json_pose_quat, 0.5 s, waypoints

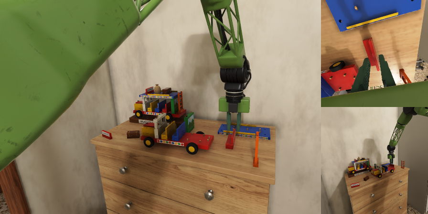R 934 -112 59, 0 0 -100, 6 -100 0, 24. Base. Camera 148 -239 391, 83 49 -27, 49 -87 -8
{"arm": {"position": [0.934, -0.112, 0.059], "rotation": [0.000, 0.999, 0.032, 0.001], "gripper": 0.024}, "base": [0.000, 0.000, 0.000]}

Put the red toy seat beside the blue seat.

{"arm": {"position": [0.934, -0.112, 0.024]}}
